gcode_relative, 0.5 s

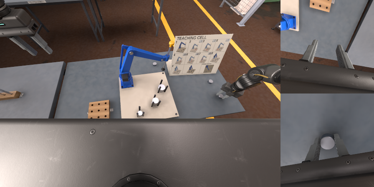R 415 -633 -9, 0 0 -100, -65 -76 0, 35. L 420 389 401, 0 0 -100, -15 99 0, 48. Base. Head 0 64. Camera 112 0 658, 43 0 -90, 0 -100 0

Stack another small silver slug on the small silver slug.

T1 G91 G1 X-1.6 Y5.8 Z23.0 A0.0 B0.1 C0.3 S0.0
